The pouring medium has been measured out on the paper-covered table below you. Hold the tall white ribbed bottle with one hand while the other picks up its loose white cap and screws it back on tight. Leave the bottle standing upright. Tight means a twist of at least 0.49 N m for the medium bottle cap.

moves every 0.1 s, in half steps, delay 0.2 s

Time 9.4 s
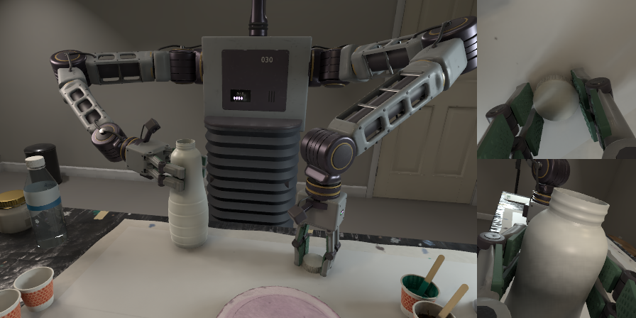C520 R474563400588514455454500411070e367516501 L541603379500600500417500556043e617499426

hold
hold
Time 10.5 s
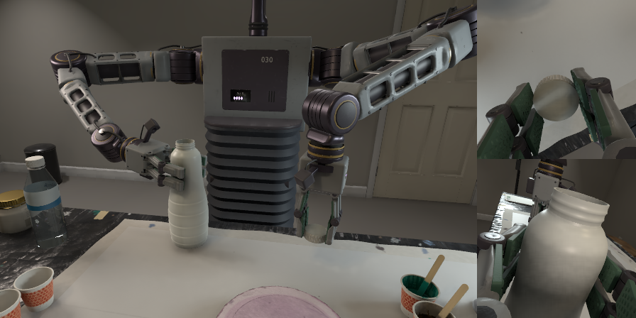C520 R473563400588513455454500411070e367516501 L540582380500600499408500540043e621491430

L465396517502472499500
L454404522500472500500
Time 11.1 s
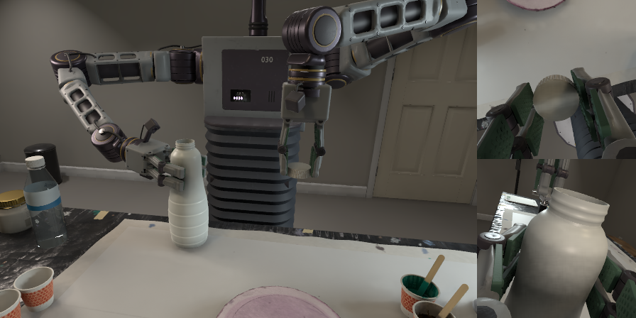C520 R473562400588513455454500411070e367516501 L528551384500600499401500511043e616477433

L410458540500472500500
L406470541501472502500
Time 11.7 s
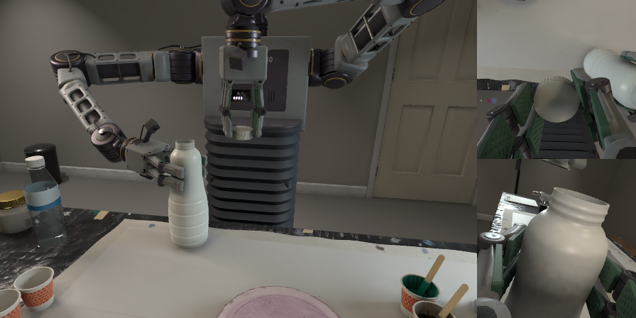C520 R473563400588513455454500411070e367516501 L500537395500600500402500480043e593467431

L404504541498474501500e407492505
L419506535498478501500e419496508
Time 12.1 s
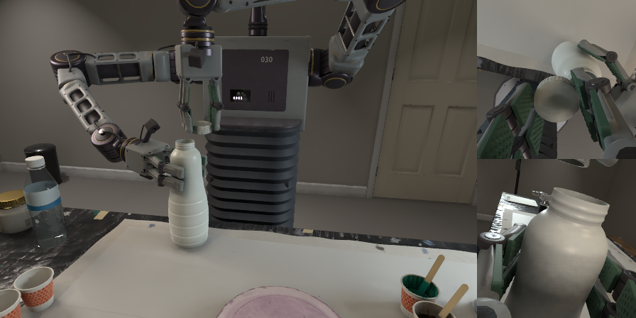C520 R473563400588513455454500411070e367516501 L478537403501600500408501461043e574464431

L479502513501492502500
L492500507
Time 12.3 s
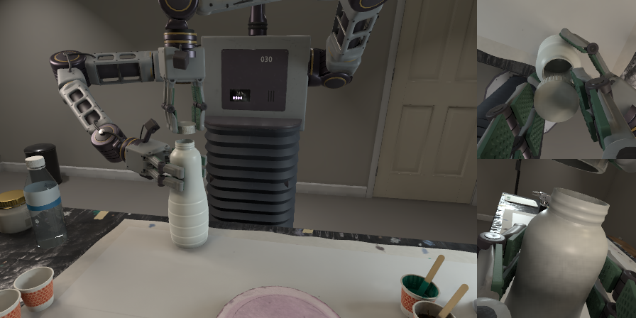C520 R473563400588513455454500411070e367516500 L471538406501600500411501455043e567464432

hold
hold
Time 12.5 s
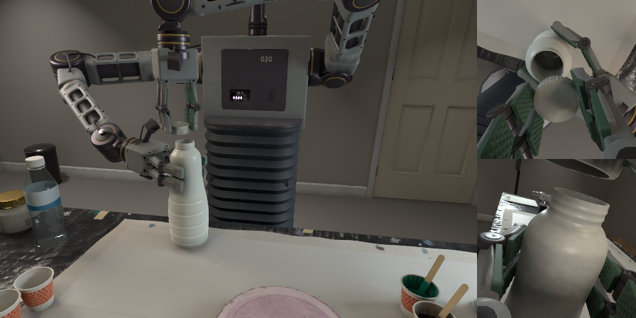C520 R473563400588513455454500411070e367516500 L468539407501600500412501452043e564464432

hold
hold
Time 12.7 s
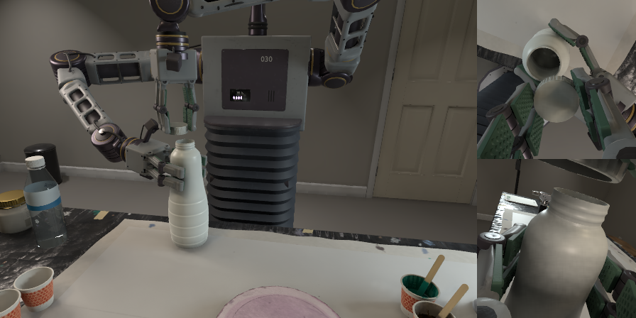C520 R473563400588513455454500411070e367516500 L468539408500600500412500452043e564464432

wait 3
L512498490
L518500478
L525504472
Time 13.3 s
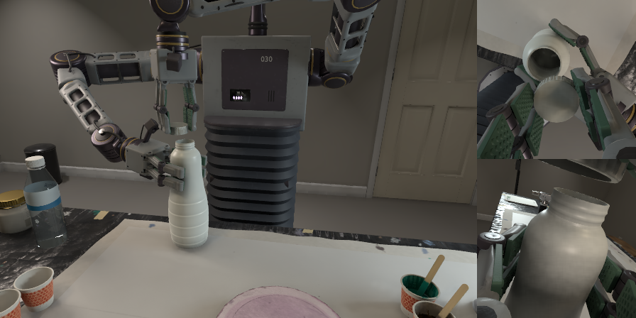C520 R473563400588513455454500411070e367516500 L468539408500600500412500452043e564464432

L523508472
L517508480
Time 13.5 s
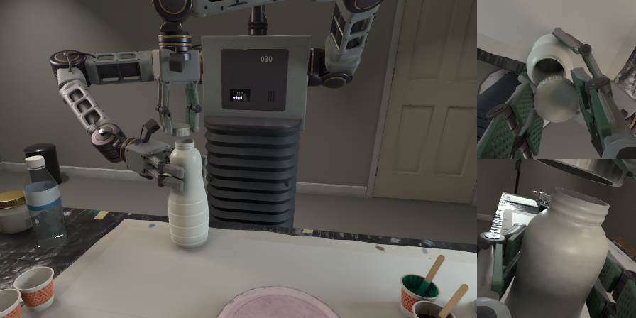C520 R473563400588513455454500411070e367516500 L470539404500600500412500452043e566465431

L511506488
hold
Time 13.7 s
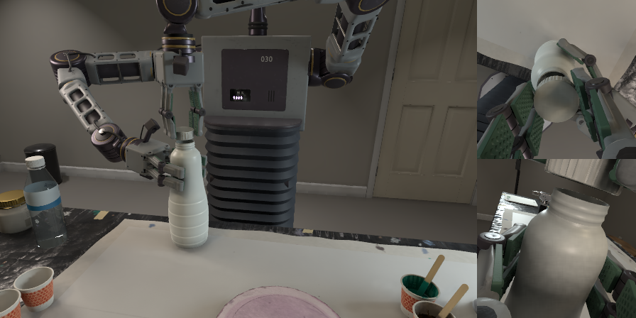C520 R473563400588513455454500411070e367516500 L472540401500600500412500452043e567465431

hold
hold
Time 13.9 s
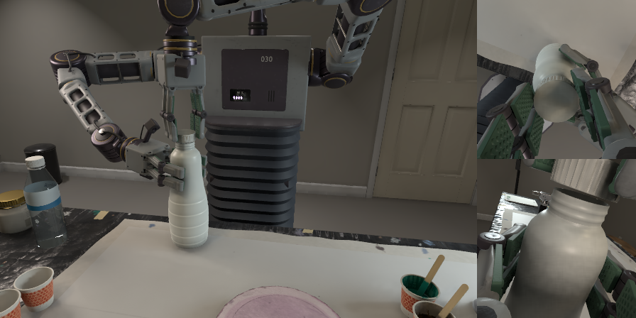C520 R473563400588513455454500411070e367516501 L473541400500600500412500452043e568466430

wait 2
L503502503
L501506504
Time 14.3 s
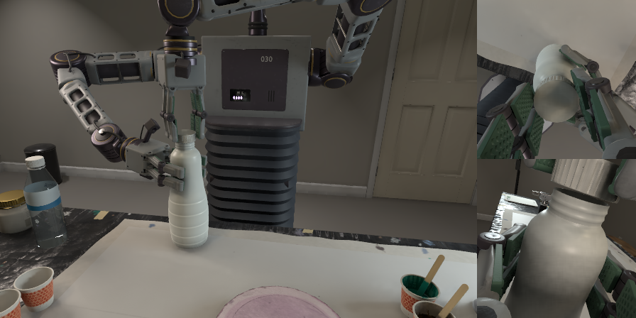C520 R473563400588513455454500411070e367516501 L473541400500600500412500452043e568466430

L501508502
L502508501
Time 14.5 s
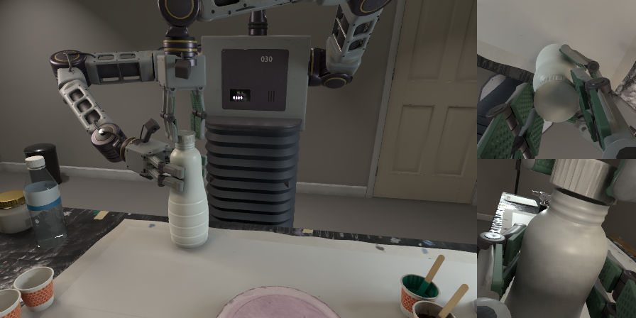C520 R473563400588513455454500411070e367516500 L473542401500600500412500452043e568466430

L502508501
L502508501
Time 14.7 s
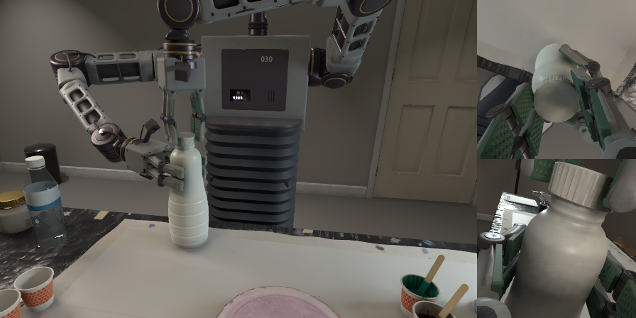C520 R473563400588513455454500411070e367516500 L473543401500600500412500452043e568467430

L502508501
L502508501
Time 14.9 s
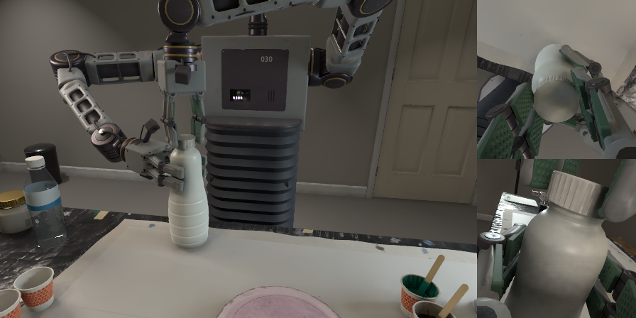C520 R473563400588513455454500411070e367516500 L473544401500600500412500452043e568467430

L503510503
L502514501
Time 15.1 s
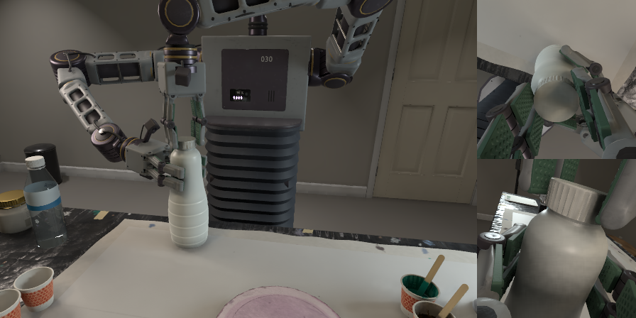C520 R473563400588514455454500411070e367516500 L473545401500600500412500452043e567467429

L502498501500500500500
hold
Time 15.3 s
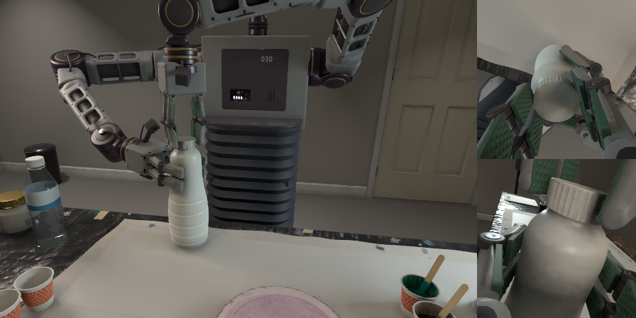C520 R473563400588513455454500411070e367516500 L473545401500600499412500452043e567467429

hold
hold
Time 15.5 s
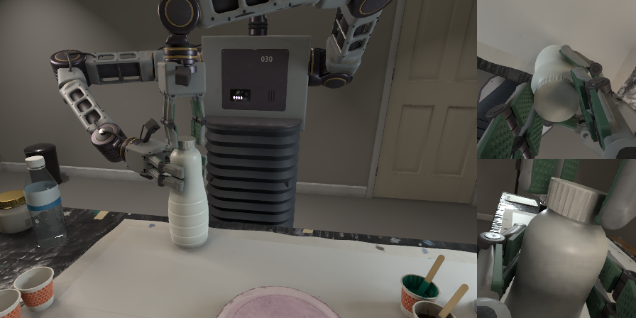C520 R473563400588513455454500411070e367516500 L473545401500600499412500452043e567467429

hold
hold
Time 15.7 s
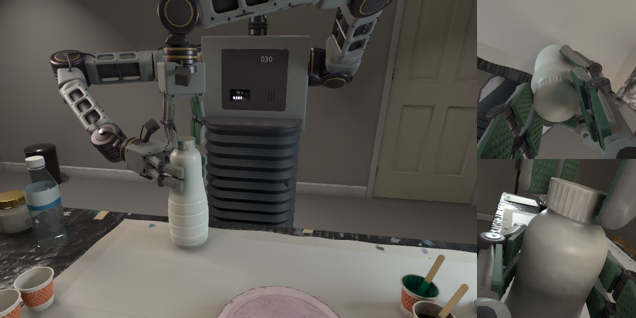C520 R473563400588513455454500411070e367516500 L473545401500600500412500452043e567467429

hold
hold
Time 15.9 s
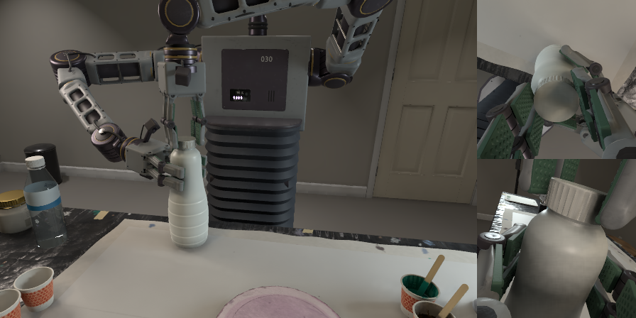C520 R473563400588514455454500411070e367516500 L473545401500600499412500452043e567467429

hold
L502500501501516502500
L502502501501536502500
L502502501500560500500e504534480
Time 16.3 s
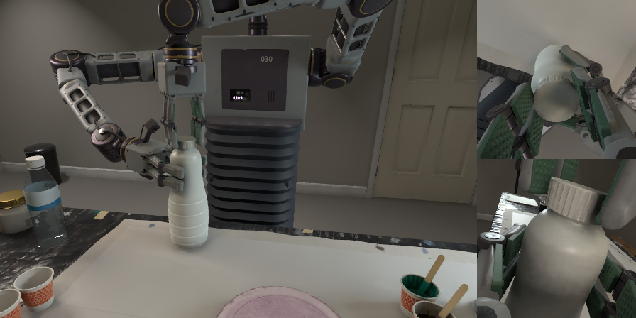C520 R473562400588514455454500411070e367516500 L473545401500600499412500453043e567467430

L501502502500578500500
L502502501500588500500
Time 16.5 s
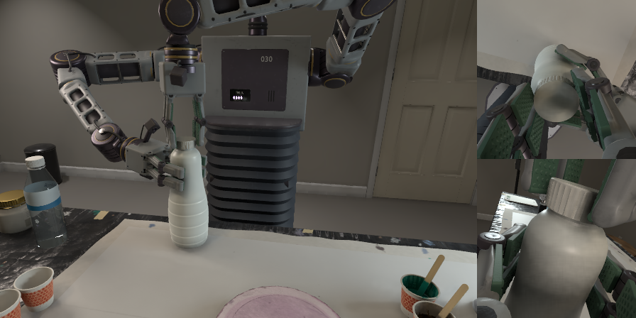C520 R473563400588514455454500411070e367516500 L473545401500600499406500467043e568468429

L502502501500588500500
R502498501 L502502501500588500500
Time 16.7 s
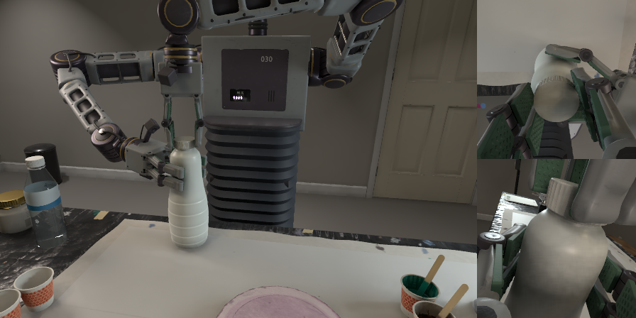C520 R473562400588513455454500411070e367516501 L473545401500600499400500497043e569472427

L501502502500590500500
L502502501500588500500
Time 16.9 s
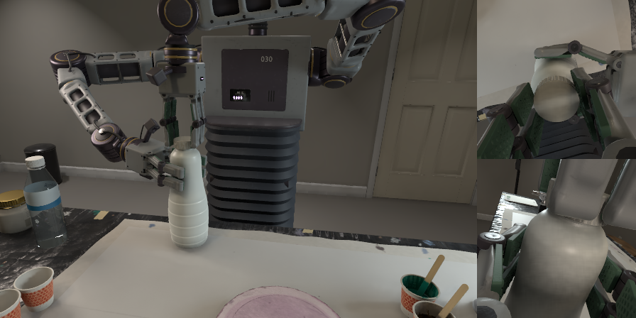C520 R473562400588513455454500411070e367516501 L473545401500600499404500528043e570474425

L502502501501588502500
L502500501501588502500e500518492
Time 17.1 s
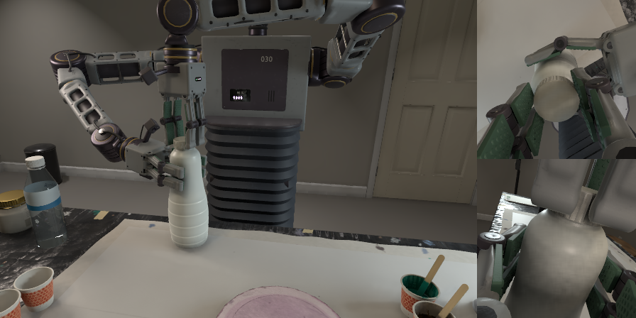C520 R473563400588513455454500411070e367516501 L473545401500600499418501557043e570477424

L501500502500588500500
L499500502500590500500
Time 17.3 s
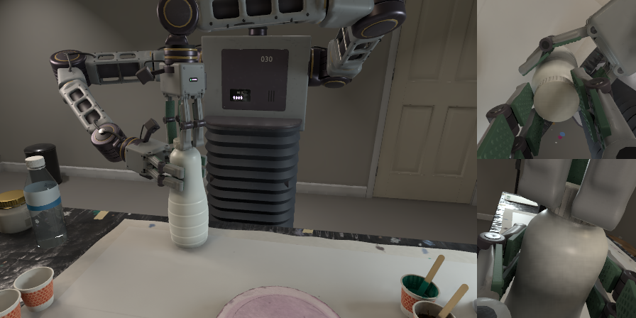C520 R473563400588514455454500411070e367516501 L473545401500600500440500580043e571479423

L501500502501590502500
L502500501501588502500
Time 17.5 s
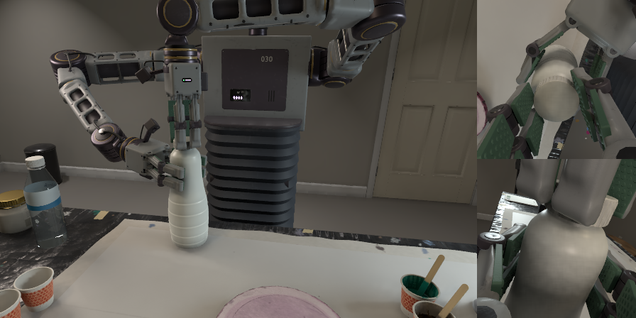C520 R473563400588514455454500411070e367516501 L473545401500600500468500595043e571480423

L503500503501586502500
L501500504501586502500
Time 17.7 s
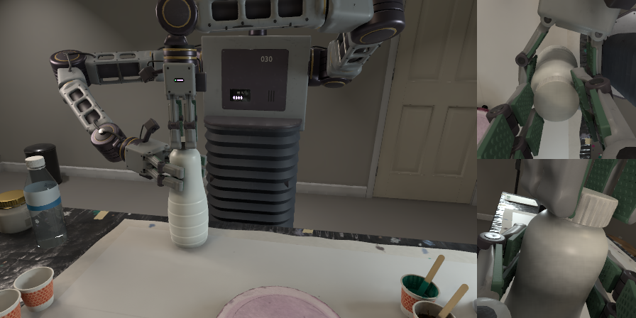C520 R473563400588514455454500411070e367516501 L473545401500600500500500600043e571482422

L501500504501586502500
L501500504501584502500
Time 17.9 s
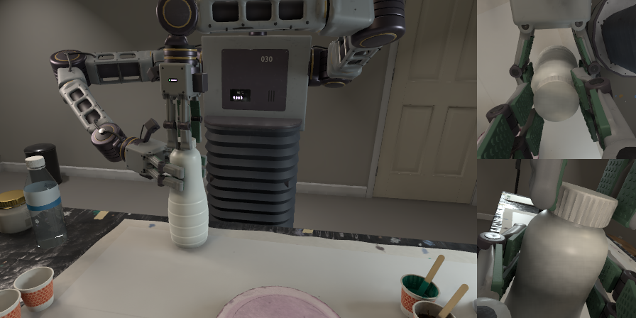C520 R473563400588514455454500411070e367516501 L473545401500600500530500595043e571484421

L501500504501584502500e499514496
L501500504501586502500
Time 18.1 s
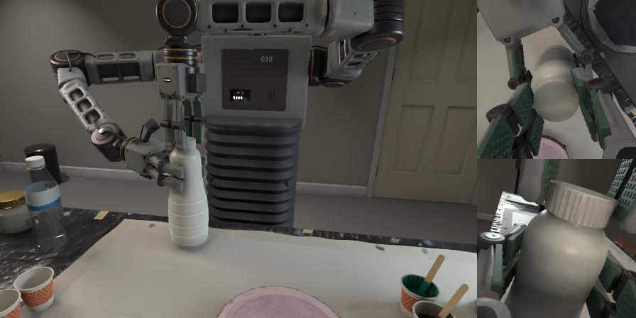C520 R473563400588514455454500411070e367516501 L473545401501600500558499582043e571486420

L501500504501586502500
L501500504501586502500
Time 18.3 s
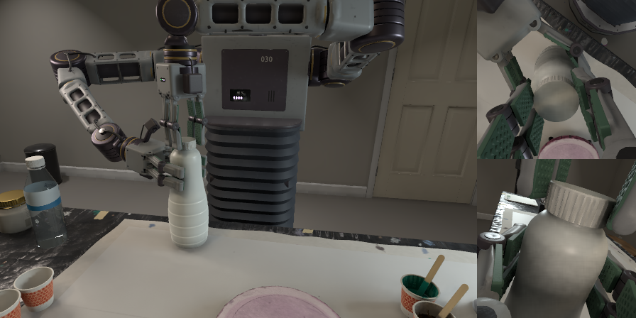C520 R473563400588514455454500411070e367516501 L473545401501600500579499561043e571487420

L501500504501586502500
L501500504501586502500
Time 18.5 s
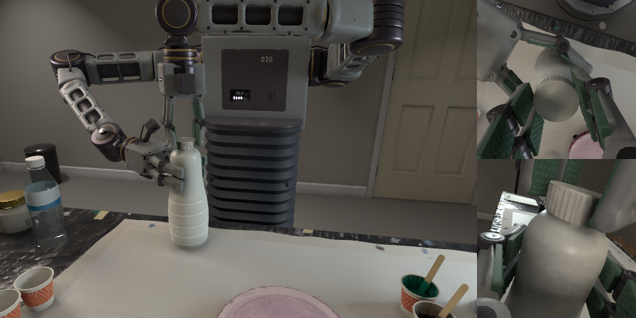C520 R473562400588514455454500411070e367516501 L473545401501600500594499534043e571488420

L501500504501586502500
L503500503501586502500e497510497
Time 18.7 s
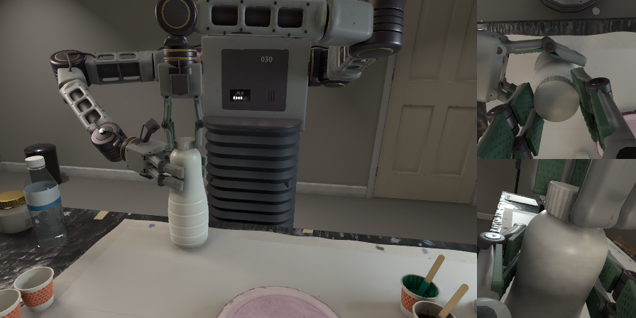C520 R473563400588514455454500411070e367516501 L473545401501600500600499503043e571490419

L503500503501586502500
L503500503501580502500
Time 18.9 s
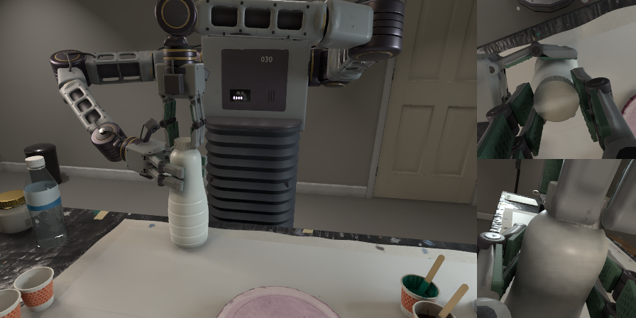C520 R473563400588514455454500411070e367516501 L473546401501600500596499473043e571492419

L501500504501572502500
L501500504501558502500
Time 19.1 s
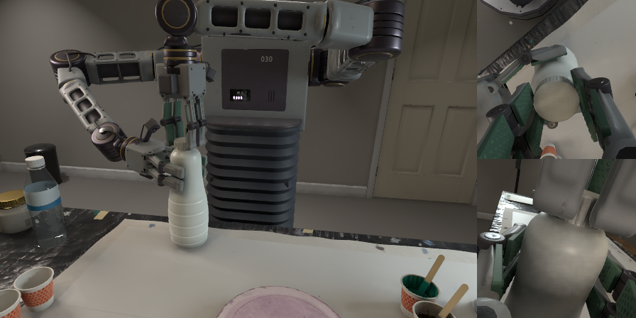C520 R473563400588514455454500411070e367516501 L473546401501600500583499445043e571492419

L501500504501546502500
L503500503501532502500
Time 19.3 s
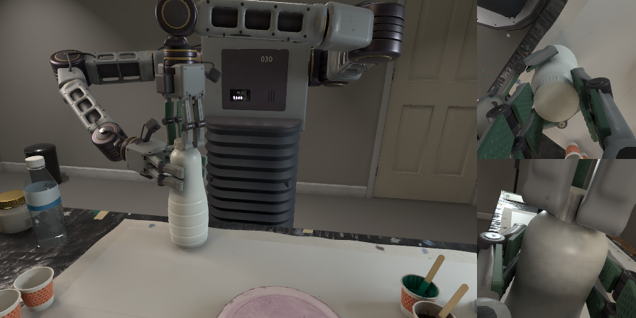C520 R473563400588514454453500412070e367516501 L473546401501600500568499427043e571493418

hold
hold
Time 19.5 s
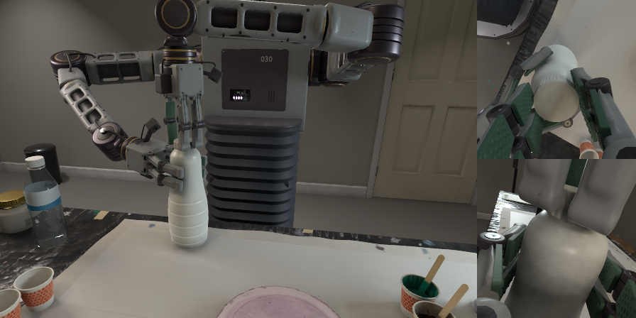C520 R473563400587514453452500412070e367516501 L473546401501600500558499419043e571494418

hold
hold
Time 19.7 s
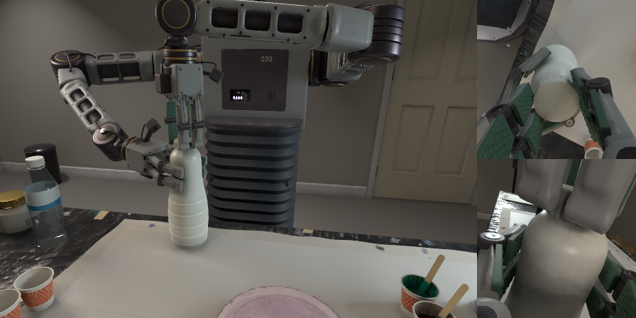C520 R473563400587514453452500412070e367516501 L473546401501600500556499417043e571494418

hold
hold
hold
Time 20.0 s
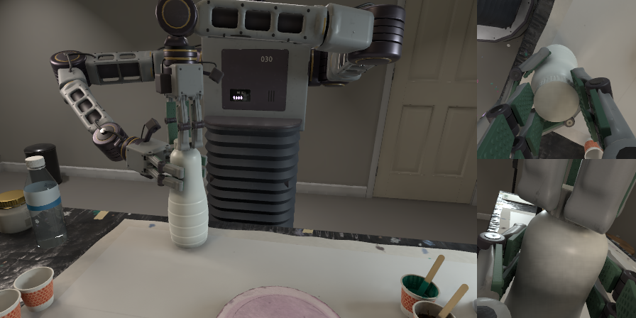C520 R473563400587514453452500412070e367516501 L473546401501600500556499417043e571494418

hold
hold
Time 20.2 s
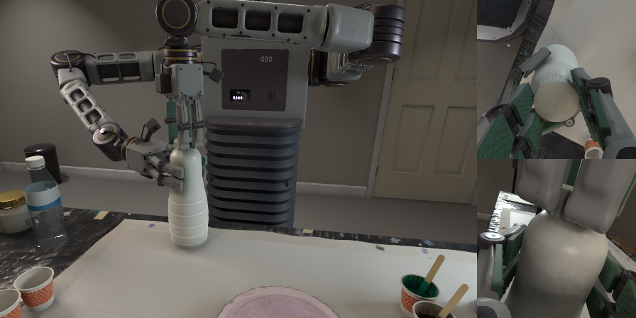C520 R473563400587514453452500412070e367516501 L473546401501600500556499417043e571494418

hold
hold
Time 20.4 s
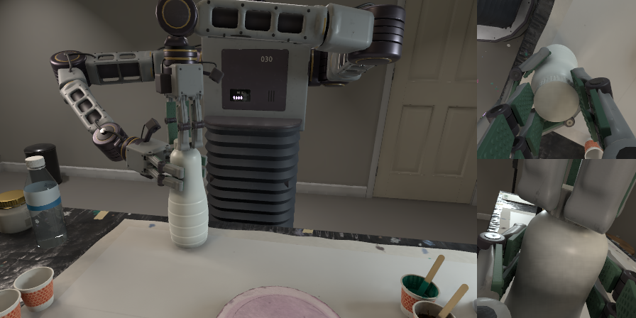C520 R473563400587514453453500412070e367516501 L473546401501600500556499417043e571494418

L502498501500500500500
hold
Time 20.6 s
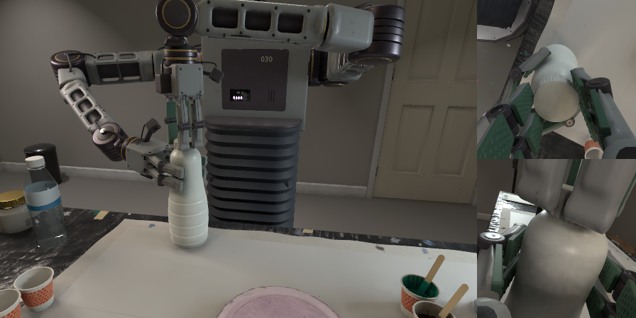C520 R473563400587514453453500412070e367516501 L473546401501600500556499417043e571494418

hold
hold
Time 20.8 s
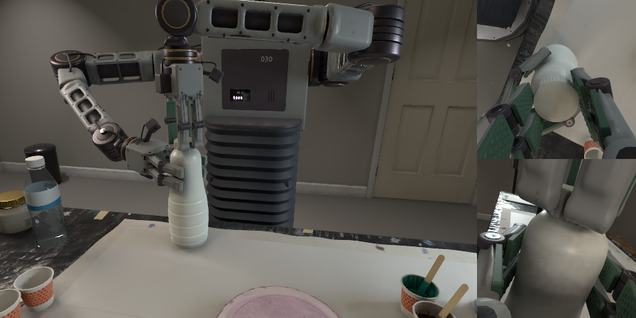C520 R473563400588514454453500412070e367516501 L473546401501600500557499418043e571494418

L502498501500500500500
hold
hold
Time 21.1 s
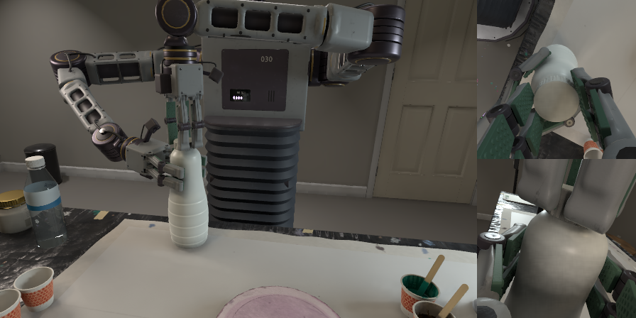C520 R473563400588514454453500412070e367516501 L473546400501600500557499418043e571494418

hold
hold
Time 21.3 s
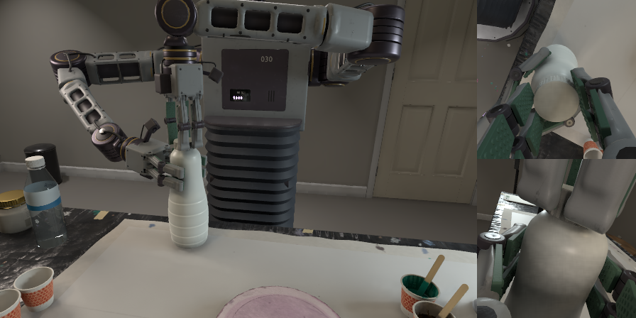C520 R473562399588514454454501411070e367516501 L473546400501600500557499418043e571494418

R502498501500498500514 L502498501500502500514
hold
hold
